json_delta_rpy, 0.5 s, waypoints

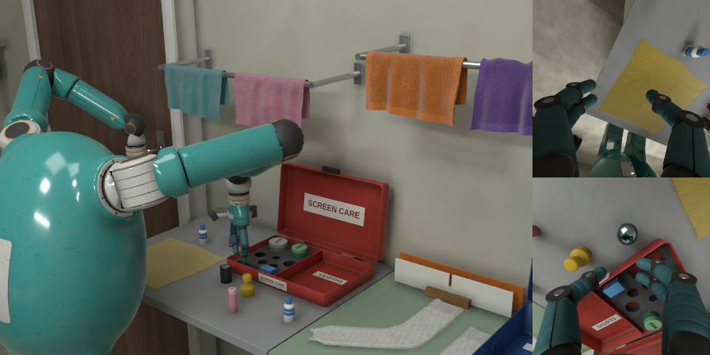R 419 -136 85, 0 1 -100, 58 82 1, 41, tips 0 -30 145, 12 29 147, -12 28 147. L 404 271 154, 1 0 -100, 45 -89 0, 70, tips 0 44 146, 12 -43 147, -12 -43 147. Base. Camera -788 -1342 846, 70 64 -31, 67 -74 -4

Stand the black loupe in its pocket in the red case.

{"right": {"position": {"x": -28.3, "y": 30.7, "z": -2.0}, "rotation": {"roll": -0.1, "pitch": 0.1, "yaw": 30.8}, "grip": 0.36, "thumb": {"thumb_x": 0.0, "thumb_y": -1.9, "thumb_z": 0.0}, "index": {"index_x": 0.0, "index_y": 0.8, "index_z": 0.0}, "middle": {"middle_x": 0.0, "middle_y": 1.9, "middle_z": 0.0}}, "left": {"position": {"x": 0.2, "y": 0.0, "z": -0.2}, "thumb": {"thumb_x": 0.0, "thumb_y": 0.3, "thumb_z": 0.0}}}
